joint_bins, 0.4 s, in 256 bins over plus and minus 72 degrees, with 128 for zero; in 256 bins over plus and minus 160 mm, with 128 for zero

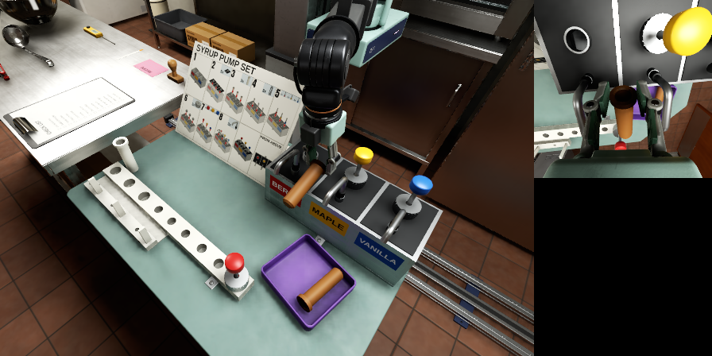R joints 70 93 121 121 7 -98 22, 313 -629 200, 9 12 -99, 100 -2 8, 37. Torso joints 705. Base. Camera 497 -1040 634, -42 52 -75, 76 65 2

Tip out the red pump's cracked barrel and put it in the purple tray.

123 124 97 97 115 164 131 71 128 128 128 128
